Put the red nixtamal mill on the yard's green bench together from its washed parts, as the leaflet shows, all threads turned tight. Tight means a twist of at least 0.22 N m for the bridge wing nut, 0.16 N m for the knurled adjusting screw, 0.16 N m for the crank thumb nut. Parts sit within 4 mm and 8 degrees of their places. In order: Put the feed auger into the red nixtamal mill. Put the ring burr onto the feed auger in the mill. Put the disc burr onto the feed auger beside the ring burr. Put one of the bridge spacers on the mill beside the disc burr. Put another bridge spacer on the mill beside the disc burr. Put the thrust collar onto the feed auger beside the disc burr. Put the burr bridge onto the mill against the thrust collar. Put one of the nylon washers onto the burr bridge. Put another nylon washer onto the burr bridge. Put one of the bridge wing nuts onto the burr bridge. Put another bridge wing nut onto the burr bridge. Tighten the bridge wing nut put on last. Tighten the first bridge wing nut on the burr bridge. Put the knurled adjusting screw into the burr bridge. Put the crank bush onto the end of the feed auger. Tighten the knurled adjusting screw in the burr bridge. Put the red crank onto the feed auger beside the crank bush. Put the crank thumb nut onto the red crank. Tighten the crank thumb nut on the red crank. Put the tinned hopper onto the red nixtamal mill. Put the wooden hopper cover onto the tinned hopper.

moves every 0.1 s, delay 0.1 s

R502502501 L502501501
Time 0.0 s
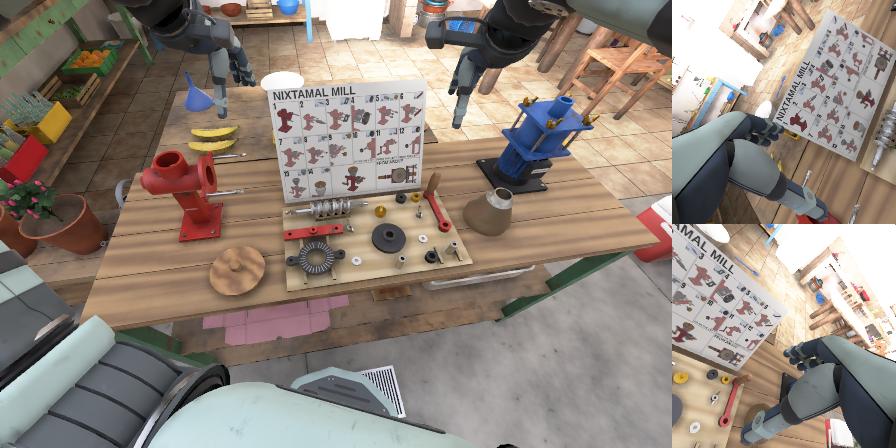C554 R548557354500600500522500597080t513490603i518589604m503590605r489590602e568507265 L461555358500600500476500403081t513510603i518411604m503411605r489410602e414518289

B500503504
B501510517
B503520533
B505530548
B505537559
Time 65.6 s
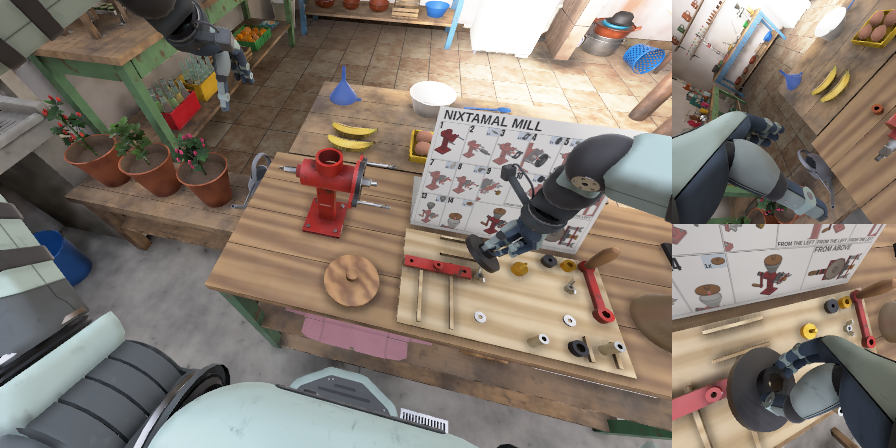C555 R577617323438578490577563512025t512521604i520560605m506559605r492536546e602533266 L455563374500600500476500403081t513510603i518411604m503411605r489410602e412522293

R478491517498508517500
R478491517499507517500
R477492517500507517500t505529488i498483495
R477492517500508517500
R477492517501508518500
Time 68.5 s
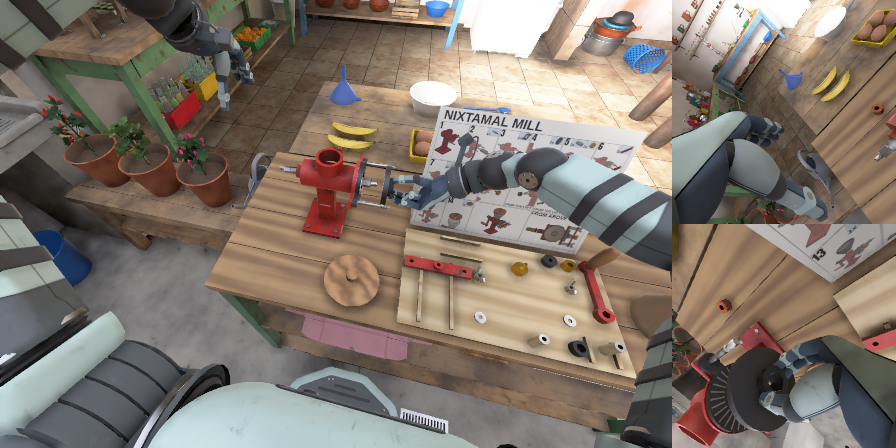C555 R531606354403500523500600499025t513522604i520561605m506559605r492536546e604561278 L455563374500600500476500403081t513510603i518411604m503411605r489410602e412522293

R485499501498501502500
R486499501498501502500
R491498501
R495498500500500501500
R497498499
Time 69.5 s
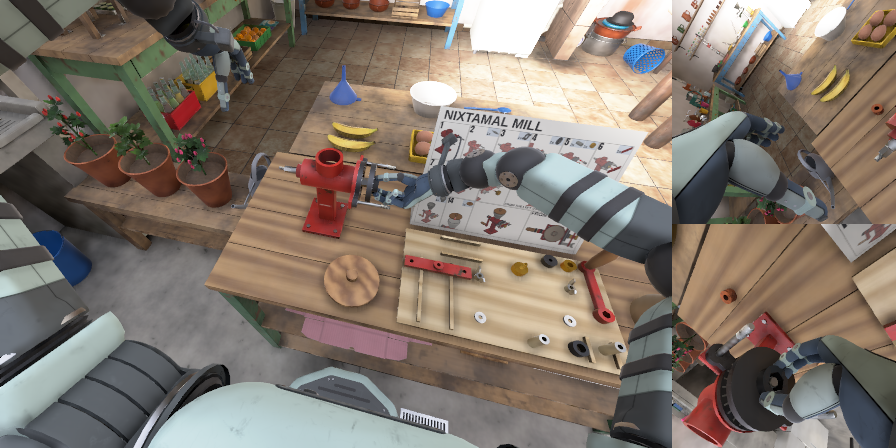C555 R523606355403498524497600496025t513522604i520561605m506559605r492536546e600563281 L455563374500600500476500403081t513510603i518411604m503411605r489410602e412522293

hold
hold
hold
R497499499
R493499500
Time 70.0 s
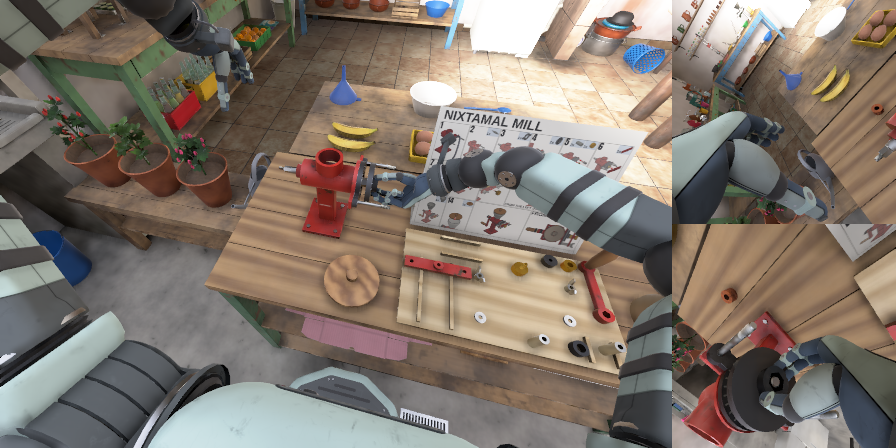C555 R522606355403498524497600496025t513522604i519561605m504558604r492536546e600563281 L455563374500600500476500403081t513510603i518411604m503411605r489410602e412522293

R491498500
R493499500t502522492i499487497m501488496
R496499499t500508498i500495499m500496499
Rt500499500i500501500m499500500
Rm499500500
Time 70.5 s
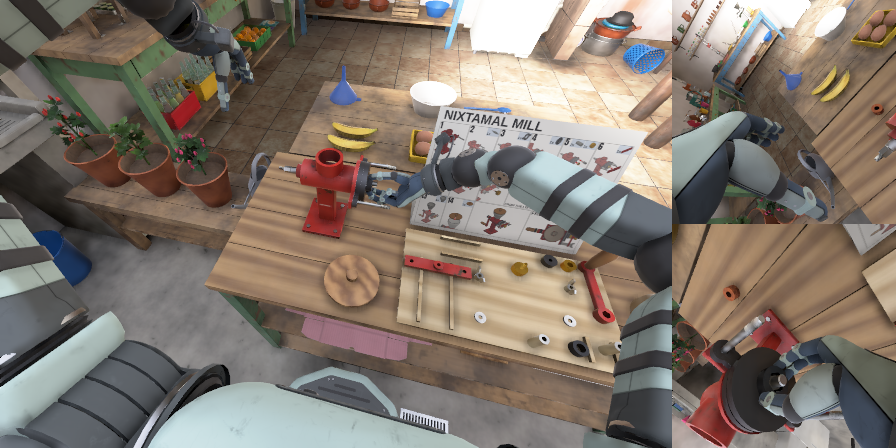C555 R520606356403498525497600496026t513521604i520561605m505559605r492536546e598563283 L455563374500600500476500403081t513510603i518411604m503411605r489410602e412522293

Ri500501500m500500499
Rt500499500m500501500
Rt500497500i500503500m500502500
Rt500492500i500507500m500507500r500499503
Rt500490500i500511500m501512500r500498505
Rt499490500i500514500m502515500r500498506
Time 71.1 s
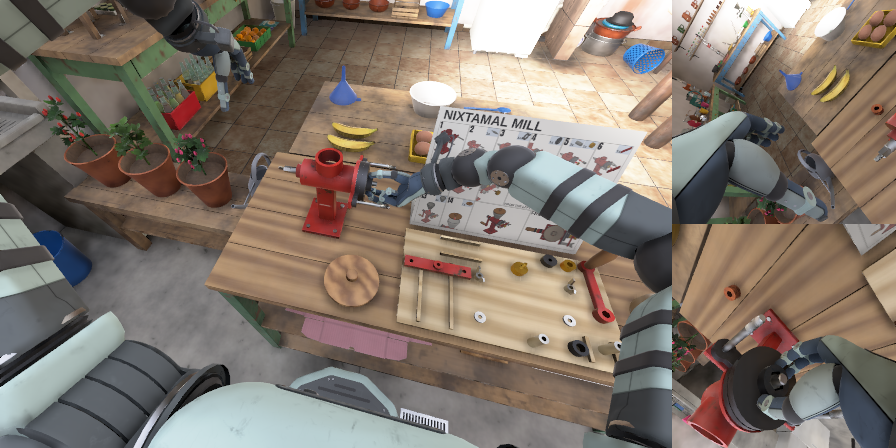C555 R519606356403497525496600496035t513516604i520565605m504563605r492536547e598563283 L455563374500600500476500403081t513510603i518411604m503411605r489410602e412522293

Ri500513499m502512500r500499505
Ri500509499m502509500r500500504
Rt500499500i500501500
Ri500494501m501504501
Ri500492501m500502501
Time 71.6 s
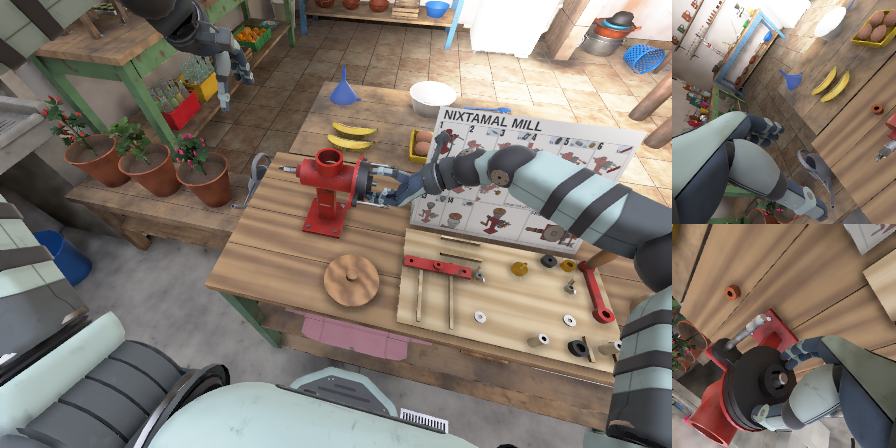C555 R519605356403497524496600496060t512507604i520581605m506577604r492534555e598563283 L455563374500600500476500403081t513510603i518411604m503411605r489410602e412522293

Ri500494500m500501501
Ri500496500m500500501
R501501498m500499501
R516501494m500499501
R534501489500500500500t500502500i500498500m499499500
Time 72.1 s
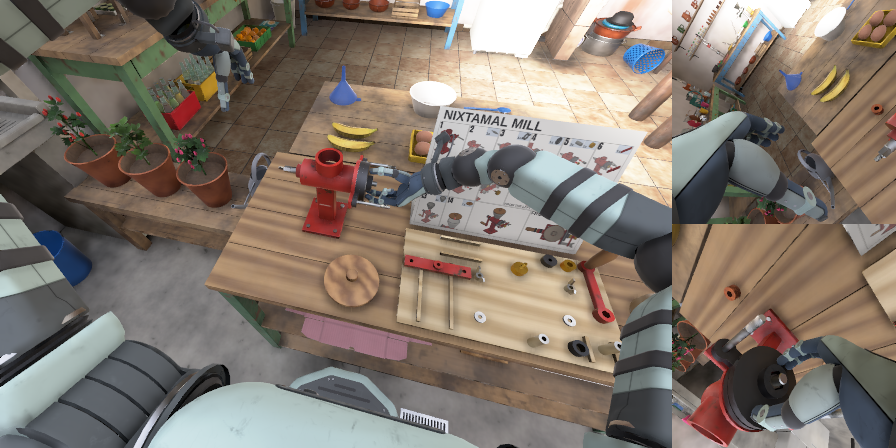C555 R520605356403497524496600496055t513507604i520571605m506577605r492534555e599563282 L455563374500600500476500403081t513510603i518411604m503411605r489410602e412522293

R548501484503499499500t500506500i500495500m499495500
R551501481507498497500t500509500i500492500m499492500
R548502477513497494500t500505500i500495500m500489500e526499469
R544502474518496492500t500504500i500495500m500489500
R541503471521494490500t500503500m500495500
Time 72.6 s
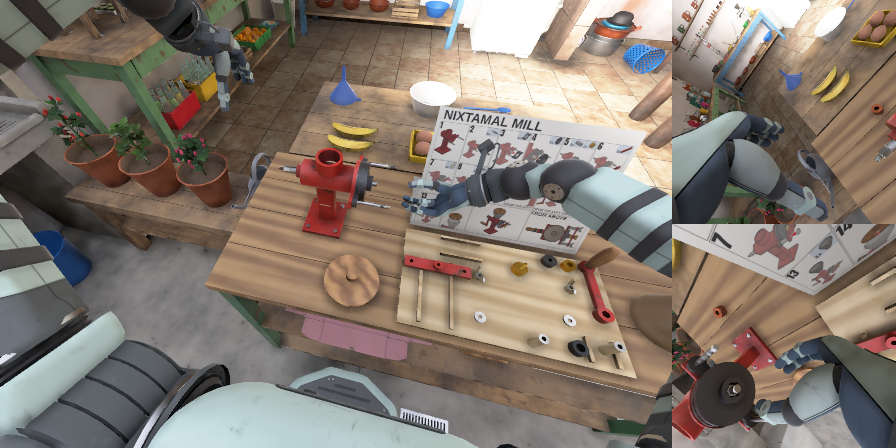C555 R545607347402501521503599511039t513514604i520564605m505567606r492534555e614562265 L455563374500600500476500403081t513510603i518411604m503411605r489410602e412522293

R538503471522493489500t500503500i500497500m500496500
R536503471522493488500t500506499i500496499m500496499
R536503471521493487500t500499500i500499500m500498500
R536503471520493486500t500502500i500499500m500498500
R535502472519492485500t500499500i500501500m500501500
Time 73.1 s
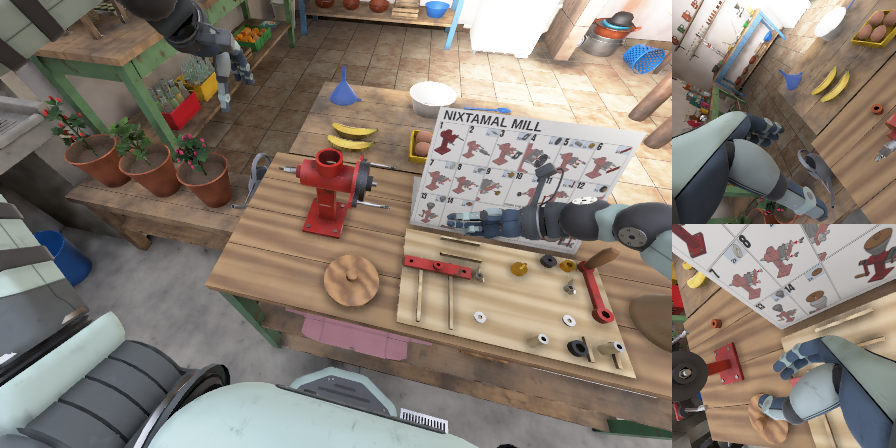C555 R566609331402517512521584550030t513518604i520560605m505560605r492534555e623561242 L455563374500600500476500403081t513510603i518411604m503411605r489410602e412522294

R535502472518492483500i500501500
R535502471518492482500t500499500
R535502471516491481500
R534502471515491480500
R534502471514491479500
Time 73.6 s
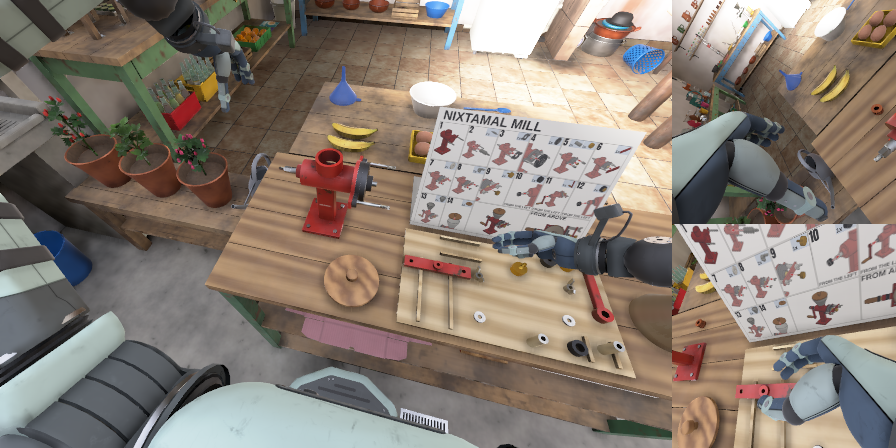C555 R586612316411545508534553577031t513517604i520561605m505561605r492534555e626567221 L455563374500600500476500403081t513510603i518411604m503411605r489410602e412522294

R533502472512490479500
R533502473510490478500
R533501473509490478500
R532502472508489477500
R532502472507489477500
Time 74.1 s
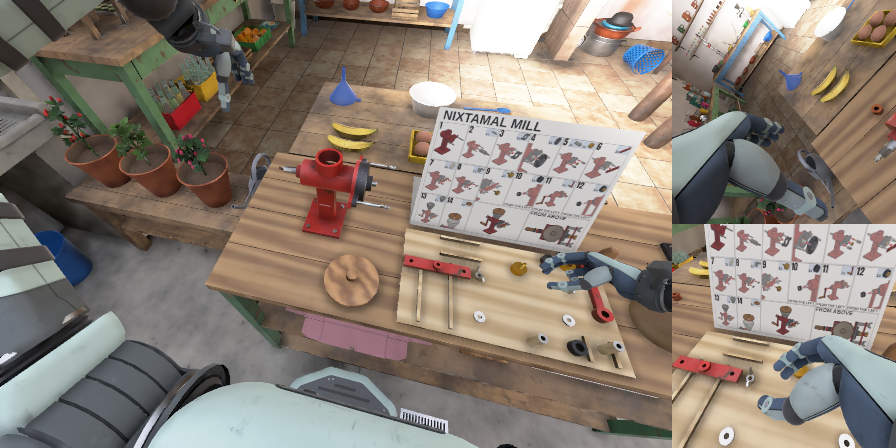C555 R604614302432573507535524590031t513517604i520561605m505561605r492534555e624574209 L455563374500600500476500403081t513510603i518411604m503411605r489410602e412522294

R532502472505489477500
R532502473503489477500
R532503473501488476500
R531504473500488476500e495499486
R530506473500488476500e493494481
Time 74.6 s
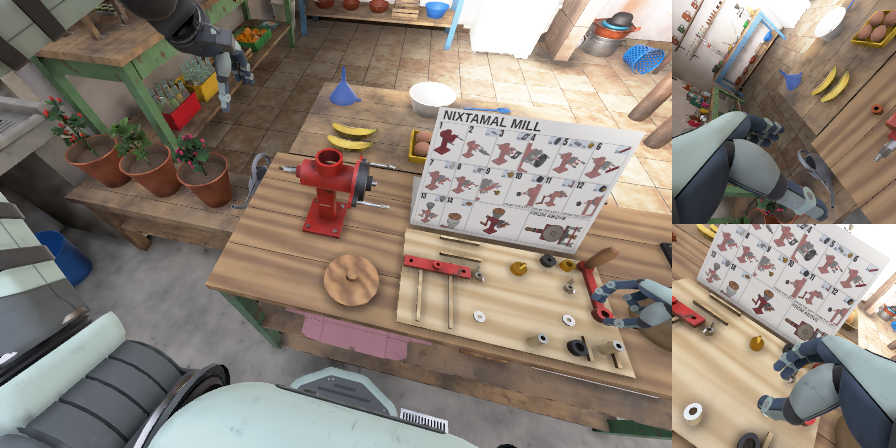C555 R623617287468595503521504598031t513517604i520561605m505561605r492534555e620580200 L455563374500600500476500403081t513510603i518411604m503411605r489410602e412522294

R528509475500489478500e492496481
R519516483500493485500e493498485
R509523492500497492500e495503491
R502516497e498504497
Re500501500
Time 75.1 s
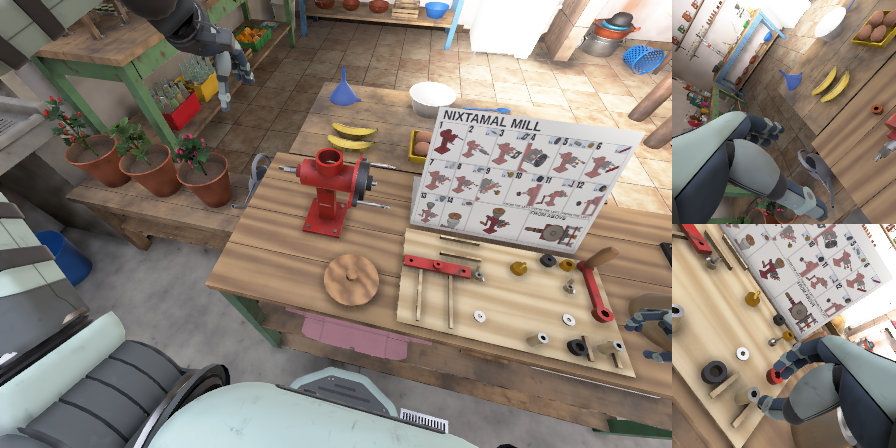C555 R636625277500600500506500600031t513517604i520561605m505561605r492534555e616580191 L455563374500600500476500403081t513510603i518411604m503411605r489410602e413522295

R499500499500500500500
hold
R499501499
R501511499
R503521498
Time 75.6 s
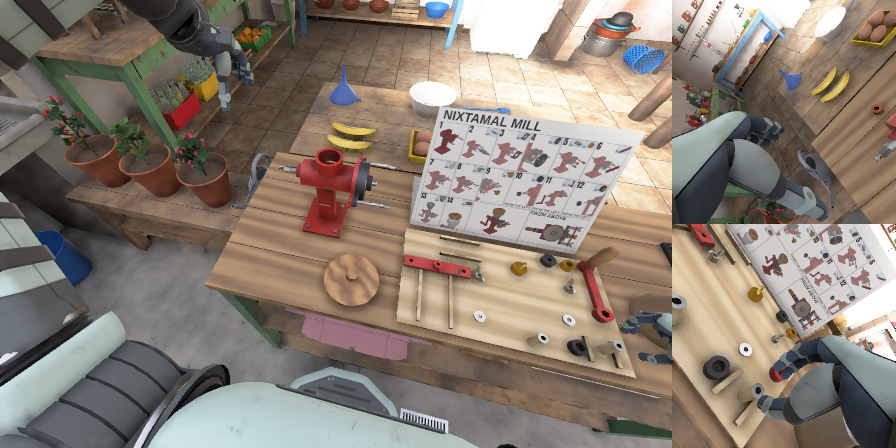C555 R637626277500600500506500600031t513517604i520561605m505561605r492534555e616580191 L455563374500600500476500403081t513510603i518411604m503411605r489410602e413522294

R503520498
R501515499
R500513499
R499512499
R499507499
